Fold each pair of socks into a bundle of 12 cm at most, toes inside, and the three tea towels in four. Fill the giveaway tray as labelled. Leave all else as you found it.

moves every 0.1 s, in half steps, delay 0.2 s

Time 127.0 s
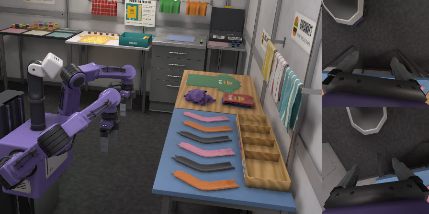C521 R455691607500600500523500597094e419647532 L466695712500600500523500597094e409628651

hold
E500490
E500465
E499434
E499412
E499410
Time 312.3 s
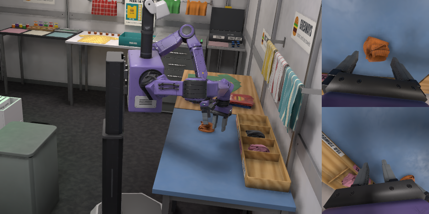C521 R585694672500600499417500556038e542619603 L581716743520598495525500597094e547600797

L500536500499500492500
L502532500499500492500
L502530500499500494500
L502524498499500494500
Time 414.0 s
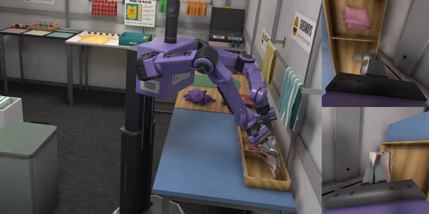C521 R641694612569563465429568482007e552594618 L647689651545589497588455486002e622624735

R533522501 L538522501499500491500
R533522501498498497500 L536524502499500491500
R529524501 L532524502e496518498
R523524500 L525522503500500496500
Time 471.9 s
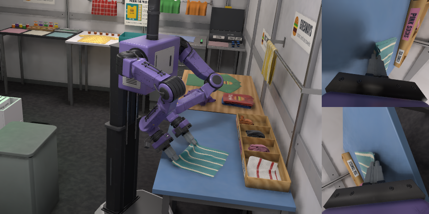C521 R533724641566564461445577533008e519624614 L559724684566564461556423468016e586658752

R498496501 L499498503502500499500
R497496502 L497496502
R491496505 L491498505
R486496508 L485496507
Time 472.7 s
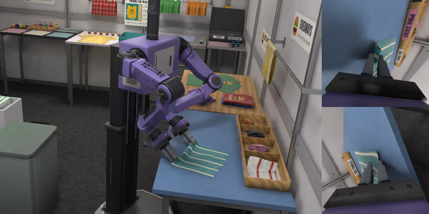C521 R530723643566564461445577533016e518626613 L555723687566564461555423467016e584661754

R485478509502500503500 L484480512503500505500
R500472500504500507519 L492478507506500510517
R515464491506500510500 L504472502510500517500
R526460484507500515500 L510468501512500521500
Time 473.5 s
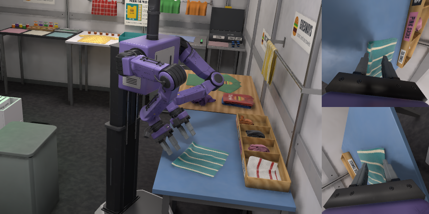C521 R532712642559572465438569537044e519607613 L554713689555577468566436461038e589656758

R513496490 L512490497504500507500
hold
hold
hold
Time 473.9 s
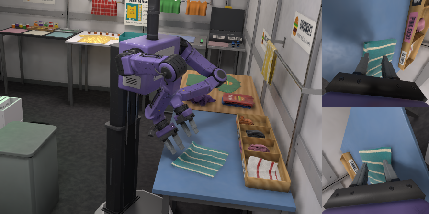C521 R535711640558574466436567538044e519601614 L557711688551581470569441459038e591653759

hold
R502500499498500501500
R506502494495498503500
R512504486489496505500e504498502
R518506475481494507500e503504501
R521508466474494511500e503508501
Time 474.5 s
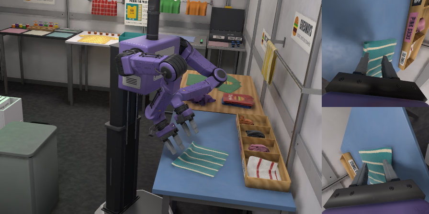C521 R535711640557574465436567537044e519601615 L557711688551581470569441459038e591653759

R526508458468492517500e504506502
R530508454463490520500e507506503
R536508448459490525500e508510505 Le497506502
R539508444456490531500e509514506
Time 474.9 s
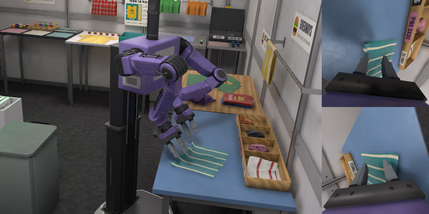C521 R540713633553572455429567522044e520602615 L557711688551581470569441459038e591653759

R537506442456492539500e509512506 L500500500
R537504442457492545500e510512508
R537502445460492550500e510512508
R535500450464494557500e510516508
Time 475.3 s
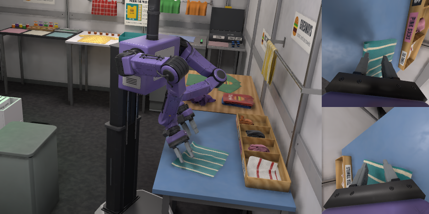C521 R546714623543567439416554500044e521604616 L557711688551581470569441459038e591654759

R532500457470496563500e510518508
R529500464478498567500e511516510
R527500475489498570500e511514510
R524500485500496573500e511512510
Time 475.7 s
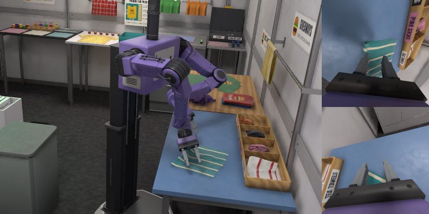C521 R553715615522563426403520489044e523607618 L556711688551581470569441459038e591654759

R522502498510496574500e512514512
R522502510520494572500
R522502522533494569500
R524500532543490563500
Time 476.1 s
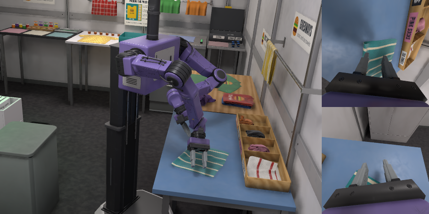C521 R557715612497566425403481487044e525609619 L557711688551581470569441459038e591654759

R526500543551488558500e507518508
R529498552559484551500e510514513
R535496558565482542500e510512513
R537492562569480533500e508512509
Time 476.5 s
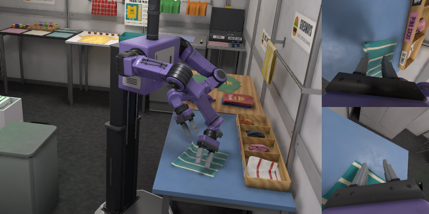C521 R561715618469576443421446471044e527613622 L557711688551581470569441459038e591654759

R543488563570478523500e507514508
R543486563569478517500e506510510
R543482560566478509500e507514508
R543480556562478502500e506512506
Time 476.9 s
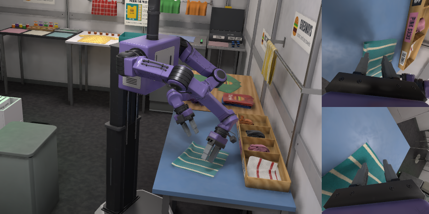C521 R568713629457586473438450439044e528616624 L557711688551581470569441459038e591653759

R543478549557480498500e500508504
R539478542551482495500e503508505
R533480536543484493500e502508503
R530482531534486491500e501506502
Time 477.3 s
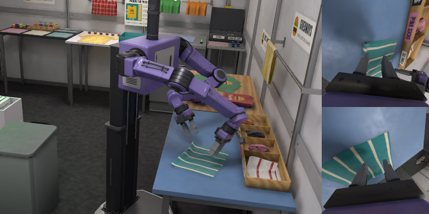C521 R576710639457590501449476418044e529617625 L557711688551581470569441459038e591654759

R523486523528490492500e501506502
R518490517520494495500e502506503
R511494510511496495500
hold
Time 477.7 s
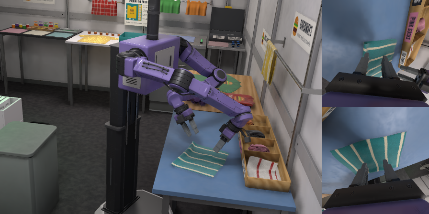C521 R581707644459590515455495411044e529618626 L557711688551581470569441459038e591654759

R500498500502500499500
hold
hold
hold
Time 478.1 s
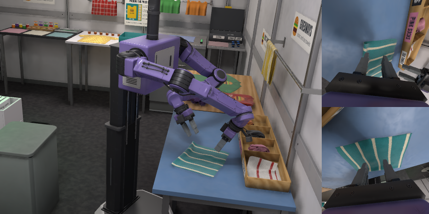C521 R582706645461590519456500410044e529618626 L557711688551581470569441459038e591654759

L499498498501494502500
L497498495501490506500
L493496492502482511500
L494496490501476513500
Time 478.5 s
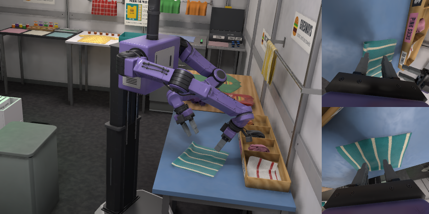C521 R582706645461590520456500410044e529618626 L556711688550582472571442460038e591654759

L494496490502474515500e484520489
L493496488503472517500e484520489
R500500500 L491496489503472517500
L491498489503472517500
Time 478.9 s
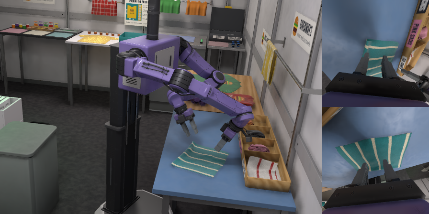C521 R582706645461590520456500410044e529619626 L555710686547586479580448470038e589656757

L493498488502472515500
L492498486500472516500
L490498487501472518500e487508487
L490500487503474517500e487510487
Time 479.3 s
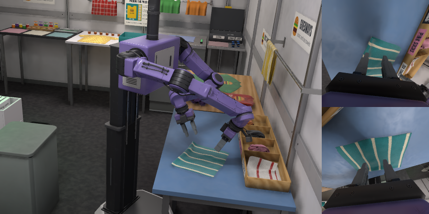C521 R582706645461590520456500410044e529619626 L554710684541590488589457484038e586658755

L490500487503474517500
L490500487502472515500
L490500487501472518500
L490500487501472518500
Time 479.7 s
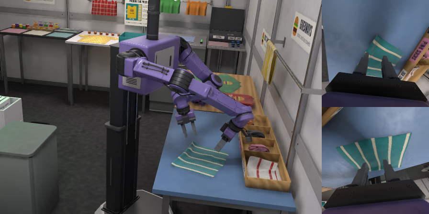C521 R582706645461590520456500410044e529619626 L552710682532595497595468501038e584660751

L490500487503472517500e491504489
L489500486502472515500
L490502487501472513500
L491502485498470513500
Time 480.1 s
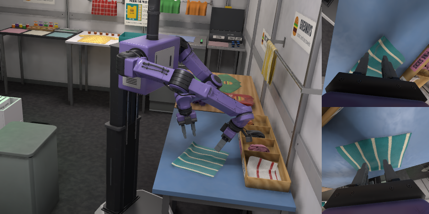C521 R582706645461590520456500410044e529619626 L550710679523597502596477516038e584660749

L491502485496470509500e492504491
L492502484497470507500e490506492
L491504485496470505500e490508492
L492506484496468505500e491506494
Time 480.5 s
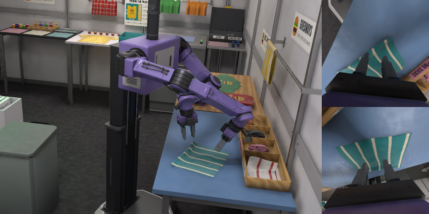C521 R582706645461590520456500410044e529619626 L549710676515599505592484536038e582660747

L491508485494468506500
L492508484494468506500
L492510484496468505500
L492512484496468505500e490508495
